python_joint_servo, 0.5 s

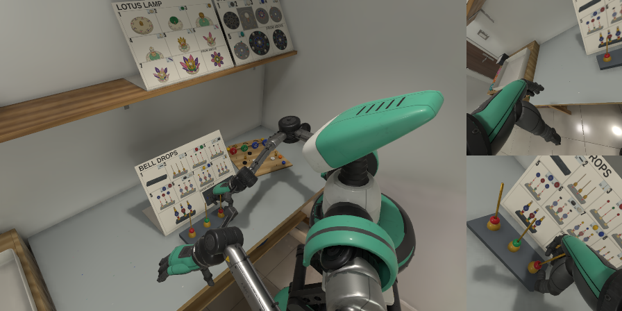R joints 92 46 -97 122 41 -83 95, 485 -111 64, 1 1 -100, 97 -23 1, 19, tips 17 22 108, 17 71 108, 6 42 69, -10 41 60, -22 41 54. L joints 51 98 -26 136 81 -71 45, 415 299 231, -1 0 -100, -100 0 1, 96, tips 15 12 123, 21 -106 124, 4 -106 125, -13 -107 122, -28 -104 102. Torso joints 223. Base. Camera 180 654 883, 26 -78 -56, -95 -31 0
right.servo_j([1.599, 0.807, -1.699, 2.127, 0.722, -1.452, 1.660])
right.gripper.move(0.019)
right.move_thumb(0.017, 0.022, 0.108)
right.move_index(0.017, 0.071, 0.108)
right.move_middle(0.006, 0.042, 0.069)
right.move_ring(-0.010, 0.041, 0.060)
right.move_little(-0.022, 0.041, 0.054)
left.servo_j([0.887, 1.710, -0.447, 2.376, 1.411, -1.233, 0.792])
left.gripper.move(0.096)
left.move_thumb(0.015, 0.012, 0.123)
left.move_index(0.021, -0.106, 0.124)
left.move_middle(0.004, -0.106, 0.125)
left.move_ring(-0.013, -0.107, 0.122)
left.move_little(-0.028, -0.104, 0.102)
torso.move(0.223)
base.move(0.000, 0.000, 0.000)

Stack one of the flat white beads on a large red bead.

right.servo_j([1.629, 0.815, -1.661, 2.144, 0.772, -1.484, 1.636])
right.gripper.move(0.020)
right.move_thumb(0.016, 0.023, 0.106)
right.move_index(0.017, 0.071, 0.107)
right.move_middle(0.006, 0.043, 0.074)
right.move_ring(-0.010, 0.041, 0.064)
right.move_little(-0.021, 0.039, 0.059)
left.servo_j([0.888, 1.711, -0.448, 2.376, 1.412, -1.231, 0.792])
